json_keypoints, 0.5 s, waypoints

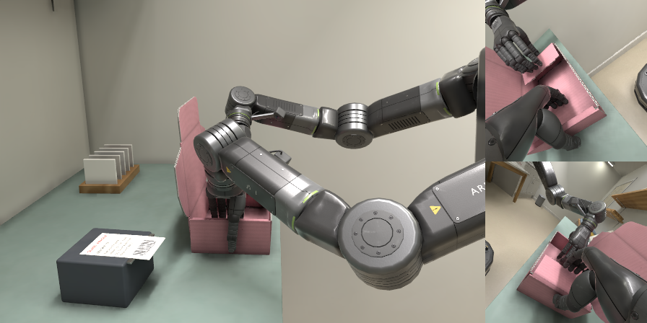R 567 -161 878, -2 30 -96, -9 95 30, 57, tips 15 8 123, 21 79 125, 4 80 125, -12 80 122, -27 82 109. L 555 14 823, 0 11 -99, -9 99 11, 73, tips 15 -2 125, 21 -87 126, 4 -92 126, -12 -93 122, -28 -94 107. Base. Camera 417 779 1200, 15 -95 -28, -99 -15 -1
{"right": {"points": [569.7, -196.2, 992.6, 570.6, -197.3, 866.7, 564.1, -124.2, 889.4], "thumb": [15.3, 7.7, 123.4], "index": [20.7, 79.4, 125.4], "middle": [4.2, 79.7, 125.0], "ring": [-12.3, 80.3, 121.7], "little": [-27.5, 82.2, 109.2]}, "left": {"points": [554.6, 0.4, 941.8, 550.3, 59.6, 827.6, 558.8, -32.3, 817.4], "thumb": [14.5, -1.6, 124.5], "index": [20.7, -87.1, 126.2], "middle": [3.7, -91.8, 125.6], "ring": [-12.4, -92.5, 122.0], "little": [-27.6, -94.0, 107.3]}, "base": [0.0, 0.0, 0.000]}

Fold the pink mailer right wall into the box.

{"right": {"points": [576.0, -175.3, 970.3, 571.4, -183.2, 849.1, 568.1, -145.0, 852.9], "thumb": [16.2, 34.5, 120.8], "index": [20.7, 65.8, 123.4], "middle": [4.3, 73.2, 124.0], "ring": [-12.3, 73.3, 121.7], "little": [-27.5, 75.2, 109.2]}, "left": {"points": [554.7, -3.9, 928.6, 548.2, 63.6, 817.6, 557.1, -35.1, 802.4], "thumb": [14.8, -3.7, 124.9], "index": [20.7, -91.5, 125.4], "middle": [2.7, -106.8, 125.6], "ring": [-12.4, -92.7, 122.0], "little": [-27.5, -94.5, 107.5]}, "base": [0.1, -0.1, -0.001]}
